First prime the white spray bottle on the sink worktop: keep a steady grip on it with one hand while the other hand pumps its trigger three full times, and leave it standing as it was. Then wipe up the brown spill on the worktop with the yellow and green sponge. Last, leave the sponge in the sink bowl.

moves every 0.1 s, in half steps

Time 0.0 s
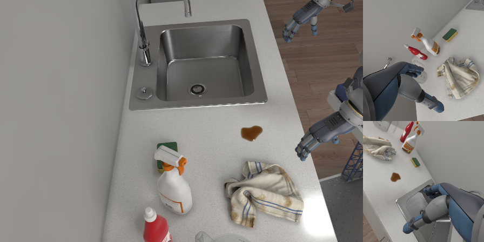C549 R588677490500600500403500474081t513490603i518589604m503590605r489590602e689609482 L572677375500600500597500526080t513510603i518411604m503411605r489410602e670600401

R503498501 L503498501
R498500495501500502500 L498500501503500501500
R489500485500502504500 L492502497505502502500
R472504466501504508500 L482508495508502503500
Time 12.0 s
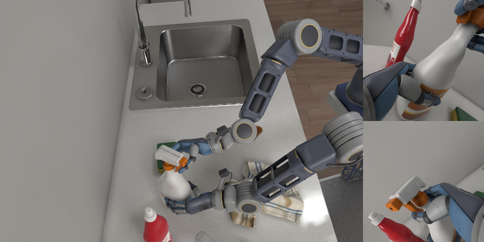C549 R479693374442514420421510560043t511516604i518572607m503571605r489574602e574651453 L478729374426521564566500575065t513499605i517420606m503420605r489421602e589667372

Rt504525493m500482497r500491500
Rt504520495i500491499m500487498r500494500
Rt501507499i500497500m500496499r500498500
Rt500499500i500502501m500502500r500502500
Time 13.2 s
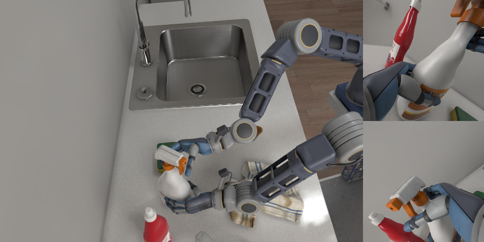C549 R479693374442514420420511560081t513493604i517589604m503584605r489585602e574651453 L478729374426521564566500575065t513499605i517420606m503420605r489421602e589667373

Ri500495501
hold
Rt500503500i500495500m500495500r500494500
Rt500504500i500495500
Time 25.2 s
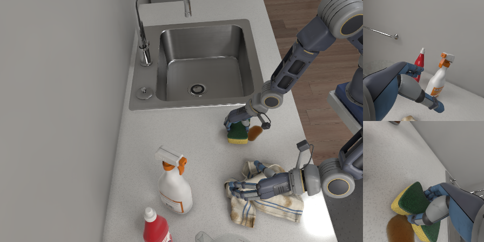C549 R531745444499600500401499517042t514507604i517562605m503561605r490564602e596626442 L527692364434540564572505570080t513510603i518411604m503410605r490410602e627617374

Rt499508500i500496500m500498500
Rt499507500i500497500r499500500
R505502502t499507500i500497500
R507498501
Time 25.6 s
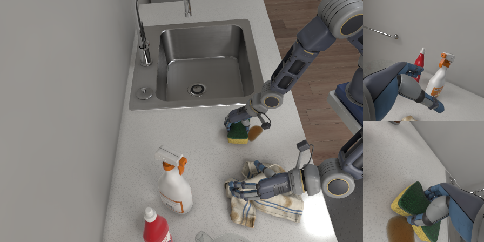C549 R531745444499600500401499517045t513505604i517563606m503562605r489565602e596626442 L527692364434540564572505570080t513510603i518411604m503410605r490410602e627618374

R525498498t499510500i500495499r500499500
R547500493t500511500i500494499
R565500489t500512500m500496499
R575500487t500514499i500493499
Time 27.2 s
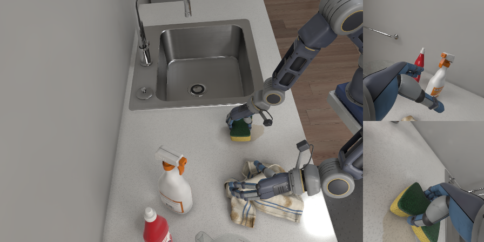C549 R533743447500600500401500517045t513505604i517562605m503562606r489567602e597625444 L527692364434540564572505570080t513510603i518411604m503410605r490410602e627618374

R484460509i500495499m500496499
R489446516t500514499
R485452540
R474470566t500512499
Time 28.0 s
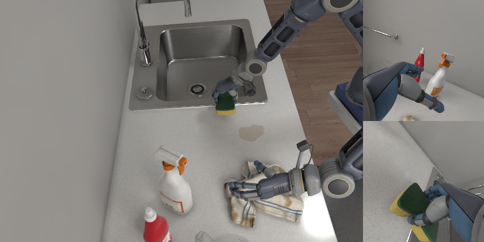C549 R521732473500600500401500515046t513505604i517564606m503563606r489567603e597620464 L527692364434540564572505570080t513510603i518411604m503410605r490410602e627618374

R464488592500496500500t500512499i500494499
R468490586t500515499i500493499m501495499
R476490565i500492499
R484492544t500513499i500493499
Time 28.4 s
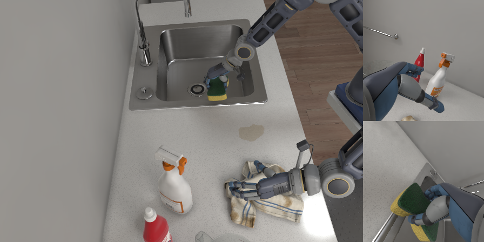C549 R514730488501600500401501513043t513507604i517562606m504562606r489567603e595623480 L527692364434540564572505570080t513510603i518411604m503410605r490410602e627617374

R492496521499498503500t500510500i500495499m500496499
Rt499508500i500496499m500497499
Rt499507500i500497500
R504496498
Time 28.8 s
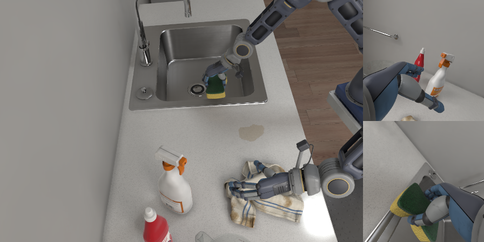C549 R513730490500600500401500513046t513505604i517563606m504563605r489567603e595624483 L527692364434540564572505570080t513510603i518411604m503410605r490410602e627617374

Rt500512499i500494499m500496499
R500498509t500515499i500493499m500495499
R492498521
R483496545t500512500m500496499 L503498501
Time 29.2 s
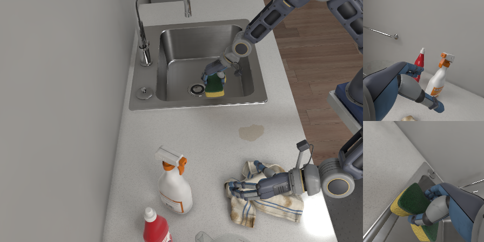C549 R512729493500600500401500513043t513507604i517563606m504562605r489567603e595624485 L527692364434540564572505570080t513510603i518411604m503410605r490410602e627618374

R474496570500498500500t500510500i500495499
R468496591t499508500i500496499m500497499
R463496599500498500500t499508500
R461502600500496500500t500509500
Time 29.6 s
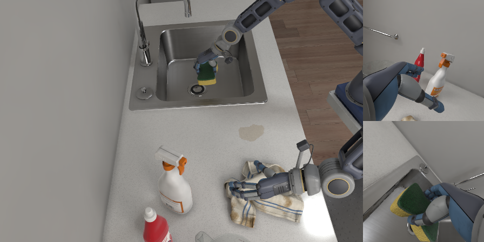C549 R504729512500600500401500511045t513505605i517563605m503563605r489567603e594631498 L527692364434540564572505570080t513510603i518411604m503410605r490410602e627617374

R461514600t500513499i500494499m500496499
R466536591501498502500t500518499i500491499m500494499
R470560576501498502500t500519499r500498499
R479582557t500516499
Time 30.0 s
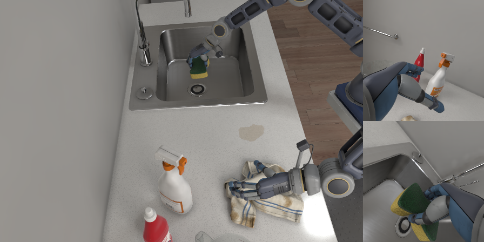C549 R497739531500600500400500509040t513509605i517561605m503562605r489567602e590645512 L527692364434540564572505570080t513510603i518411604m503410605r490410602e627617374

R489596535t500511499i500495499m500496499
R496604515t500508499i501496499m500497499r500499500
R498608505t500507499i501497499
R500608500t500507500m500498500
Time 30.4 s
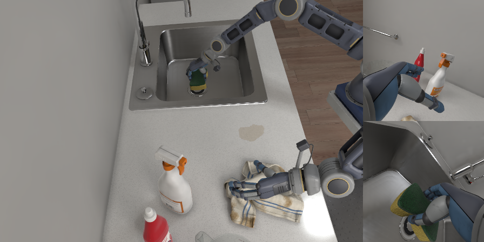C549 R496762534500600500400500509044t513506604i518563605m503562605r489567602e584663518 L527692364434540564572505570080t513510603i518411604m503410605r490410602e627617374

R502608499t500507500i500497500
R504602498t500508500i500496500r500499500
R504596498t500512500i500494500m500496499
R502576499t500515499i500492499m500495498
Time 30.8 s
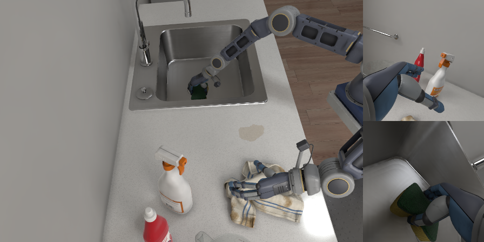C549 R496784534500600500400500509046t513505605i518563606m503563606r489568602e581680520 L527692364434540564572505570080t513510603i518411604m503410605r490410602e627617374

R502556499
R503536501t500513499i500494499
R503528501t500510499i500495499m500497499
R503516501t499508500i500496500
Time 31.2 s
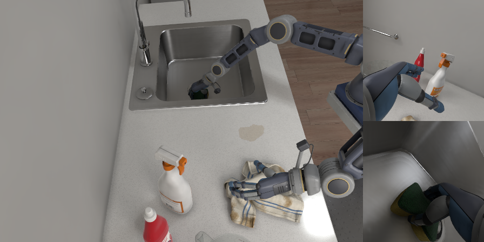C549 R496792534500600500400500509044t513506604i518562606m503562605r489568602e580689520 L527692364434540564572505570080t513510603i518411604m503410605r490410602e627617374

Rt499507500i500497500m500497500
Rr500499500
Rt500509500i500496499
Rt500510500i500495499
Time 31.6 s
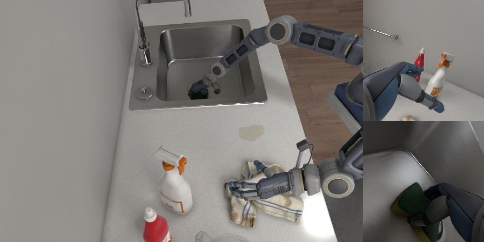C549 R496792534499600500400499509046t513504604i518563606m503563606r489568602e580690520 L527692364434540564572505570080t513510603i518411604m503410605r490410602e627617374

R502500499t500507501i500499500m500501500r500502500
Rt499497501i500512501m500513501r500512501
Rt500488499i500520500m500522500r500519500
Rt500488499i500520499m500522499
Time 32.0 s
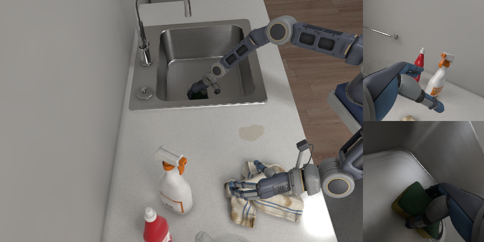C549 R496792534500600500400500509072t513495604i518580606m503580607r489583603e580690520 L527692364434540564572505570080t513510603i518411604m503410605r490410602e627618374

Rt500490498i500515497m500517498r501510499
Rm500507499r500505499
Ri500502499
Rt500501500m500499500
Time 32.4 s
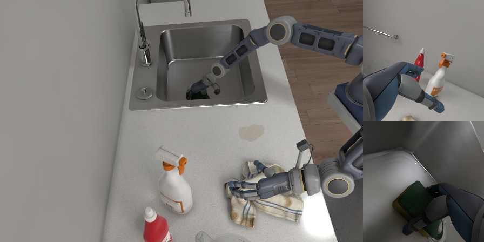C549 R496792534500600500400500509081t512488603i518589604m503591605r489590602e580690520 L527692364434540564572505570080t513510603i518411604m503410605r490410602e627617374

Rr500501500
hold
hold
hold
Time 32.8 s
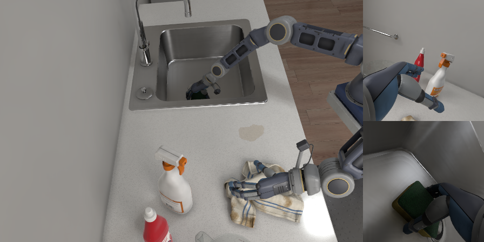C549 R496792534500600500400500509081t512489603i518589604m503590605r489590602e580690520 L527692364434540564572505570080t513510603i518411604m503410605r490410602e627617374

hold
hold
hold
hold
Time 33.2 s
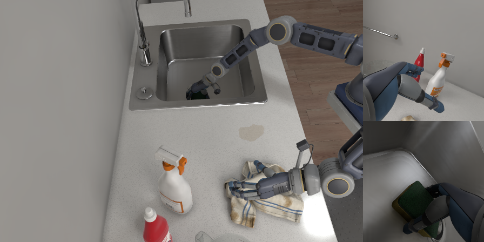C549 R496792534500600500400500509081t512489603i518589604m503590605r489590602e580690520 L527692364434540564572505570080t513510603i518411604m503410605r490410602e627617374

hold
hold
hold
hold
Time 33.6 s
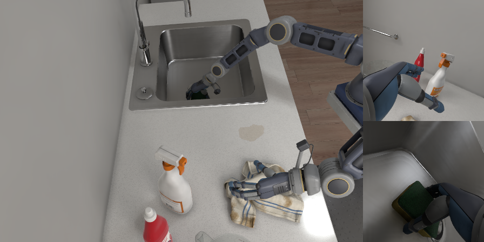C549 R496792534500600500400500509081t512489603i518589604m503590605r489590602e580690520 L527692364434540564572505570080t513510603i518411604m503410605r490410602e627617374

hold
hold
hold
R502486499
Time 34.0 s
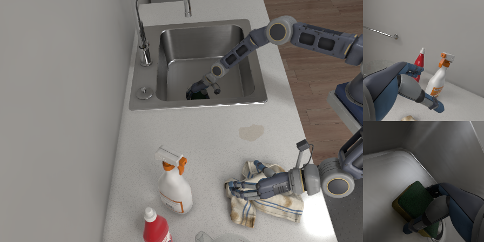C549 R496792534500600500400500509081t512489603i518589604m503590605r489590602e580690520 L527692364434540564572505570080t513510603i518411604m503410605r490410602e627617374

R502472499
R502454499
R503440501
R503420501
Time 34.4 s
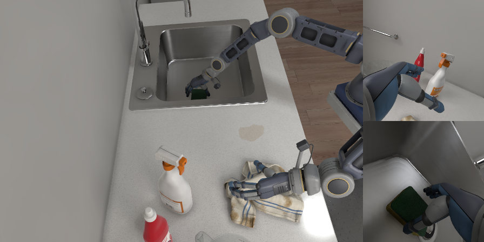C549 R496782534500600500400500509081t512489603i518589604m503590605r489590602e581682520 L527692364434540564572505570080t513510603i518411604m503410605r490410602e627617374

R503404501
R506394499
R509392496
R516392493
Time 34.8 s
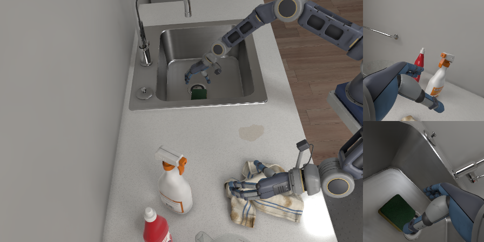C549 R497760533499600500400499509081t512489603i518589604m503590605r489590602e584664519 L527692364434540564572505570080t513510603i518411604m503410605r490410602e627617374

R524392490
R532394488499498498500
R536398487
R536406487
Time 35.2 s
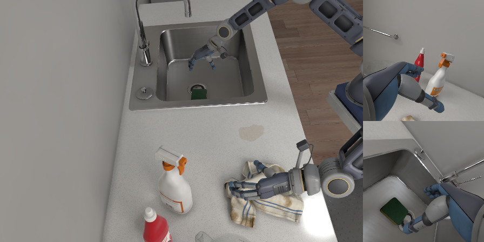C549 R503738531500600500400500508081t512489603i518589604m503590605r489590602e592646516 L527692364434540564572505570080t513510603i518411604m503410605r490410602e627617374

R532416488
R522438490
R515460494
R507482497
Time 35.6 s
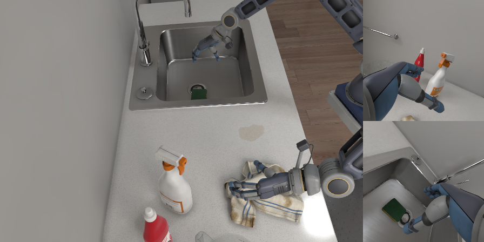C549 R507727529500600500400500508081t512489603i518589604m503590605r489590602e599635513 L527692364434540564572505570080t513510603i518411604m503410605r490410602e627618374

R504492500
hold
hold
hold
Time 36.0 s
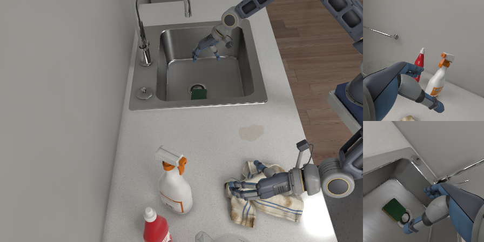C549 R507727529500600500400500508081t512489603i518589604m503590605r489590602e599635512 L527692364434540564572505570080t513510603i518411604m503410605r490410602e627618374

hold
hold
hold
hold
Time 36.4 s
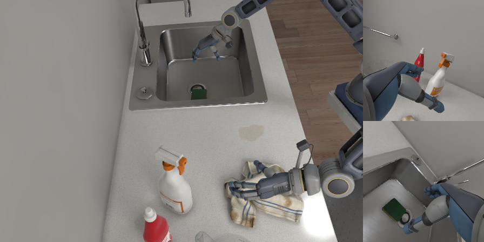C549 R507727529500600500400500508081t512489603i518589604m503590605r489590602e599635513 L527692364434540564572505570080t513510603i518411604m503410605r490410602e627617374

hold
hold
hold
hold
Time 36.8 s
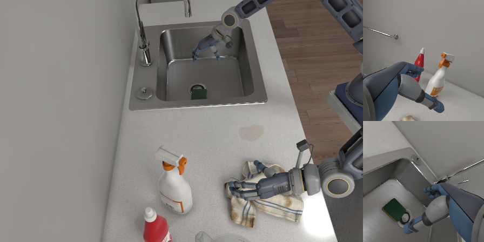C549 R507727529500600500400500508081t512489603i518589604m503590605r489590602e599635513 L527692364434540564572505570080t513510603i518411604m503410605r490410602e627617374

hold
hold
hold
hold
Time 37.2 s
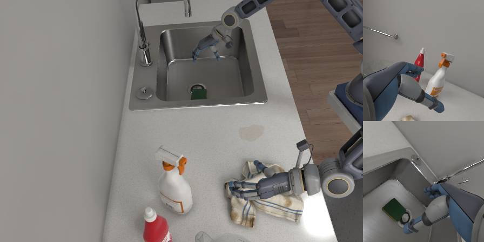C549 R507727529500600500400500508081t512489603i518589604m503590605r489590602e599635513 L527692364434540564572505570080t513510603i518411604m503410605r490410602e627617374

hold
hold
hold
hold
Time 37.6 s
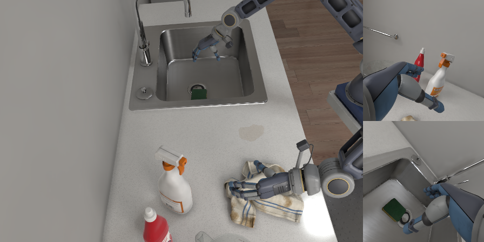C549 R507727529500600500400500508081t512489603i518589604m503590605r489590602e599635513 L527692364434540564572505570080t513510603i518411604m503410605r490410602e627617374

hold
hold
hold
hold
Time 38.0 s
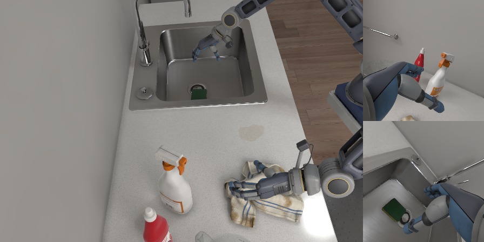C549 R507727529500600500400500508081t512489603i518589604m503590605r489590602e599635513 L527692364434540564572505570080t513510603i518411604m503410605r490410602e627617374

hold
hold
hold
hold
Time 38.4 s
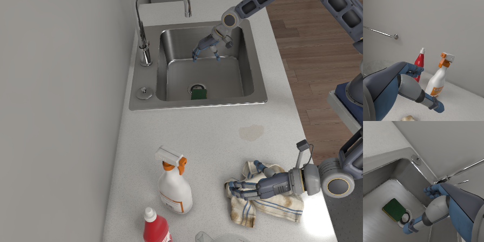C549 R507727529500600500400500508081t512489603i518589604m503590605r489590602e599635513 L527692364434540564572505570080t513510603i518411604m503410605r490410602e627617374

hold
hold
hold
hold
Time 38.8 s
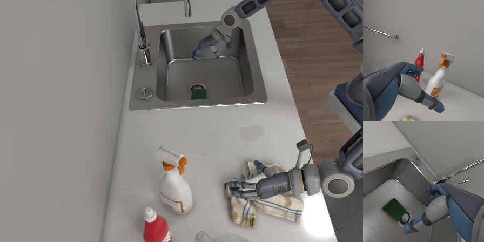C549 R507727529500600500400500508081t512489603i518589604m503590605r489590602e599635513 L527692364434540564572505570080t513510603i518411604m503410605r490410602e627617374

hold
hold
hold
hold
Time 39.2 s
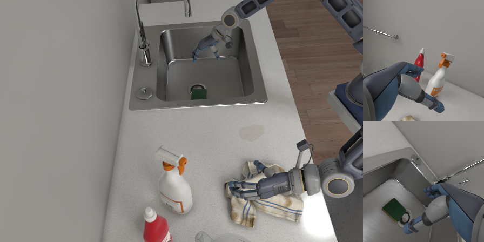C549 R507727529500600500400500508081t512489603i518589604m503590605r489590602e599635513 L527692364434540564572505570080t513510603i518411604m503410605r490410602e627617374

hold
hold
hold
hold
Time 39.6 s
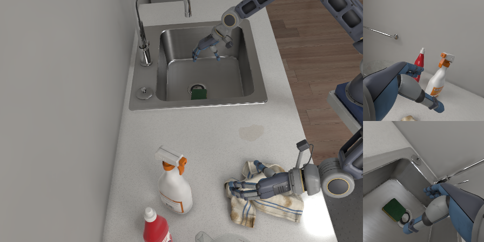C549 R507727529500600500400500508081t512489603i518589604m503590605r489590602e599635513 L527692364434540564572505570080t513510603i518411604m503410605r490410602e627617374

hold
hold
hold
hold
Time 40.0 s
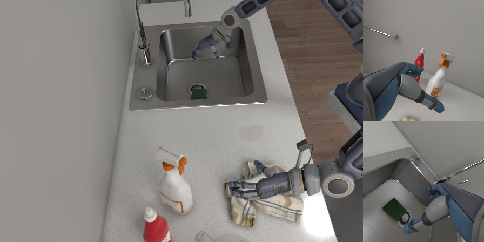C549 R507727529500600500400500508081t512489603i518589604m503590605r489590602e599635513 L527692364434540564572505570080t513510603i518411604m503410605r490410602e627617374

hold
hold
hold
hold
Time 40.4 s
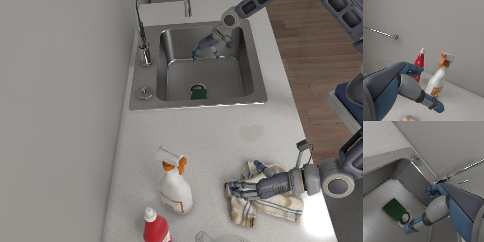C549 R507727529500600500400500508081t512489603i518589604m503590605r489590602e599635513 L527692364434540564572505570080t513510603i518411604m503410605r490410602e627617374

hold
hold
hold
hold
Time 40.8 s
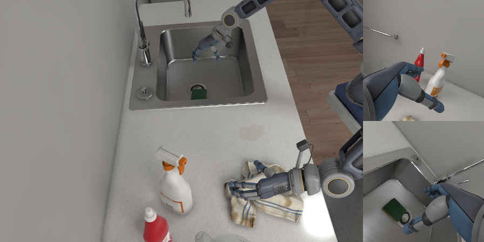C549 R507727529500600500400500508081t512489603i518589604m503590605r489590602e599635513 L527692364434540564572505570080t513510603i518411604m503410605r490410602e627617374

hold
hold
hold
hold
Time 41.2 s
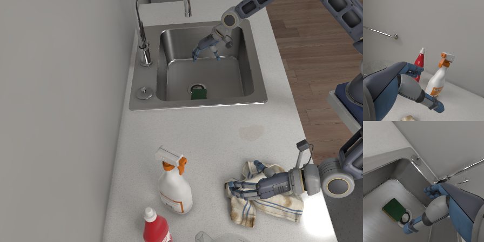C549 R507727529500600500400500508081t512489603i518589604m503590605r489590602e599635513 L527692364434540564572505570080t513510603i518411604m503410605r490410602e627617374

hold
hold
hold
hold
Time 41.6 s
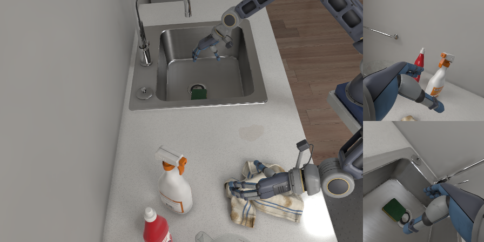C549 R507727529500600500400500508081t512489603i518589604m503590605r489590602e599635513 L527692364434540564572505570080t513510603i518411604m503410605r490410602e627617374

hold
hold
hold
hold
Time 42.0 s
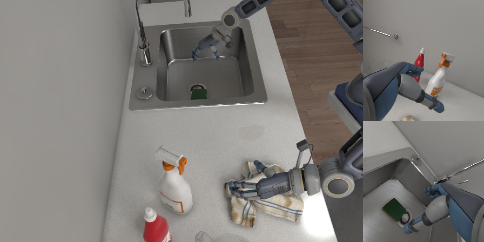C549 R507727529500600500400500508081t512489603i518589604m503590605r489590602e599635513 L527692364434540564572505570080t513510603i518411604m503410605r490410602e627617374

hold
hold
hold
hold
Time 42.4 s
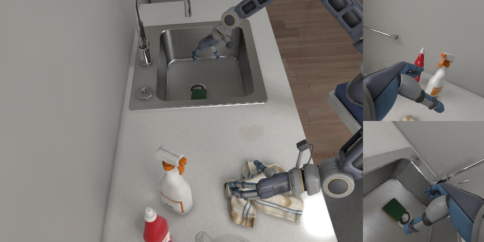C549 R507727529500600500400500508081t512489603i518589604m503590605r489590602e599635513 L527692364434540564572505570080t513510603i518411604m503410605r490410602e627617374

hold
hold
hold
hold
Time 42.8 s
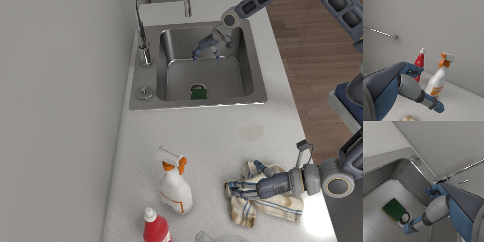C549 R507727529500600500400500508081t512489603i518589604m503590605r489590602e599635513 L527692364434540564572505570080t513510603i518411604m503410605r490410602e627617374

done
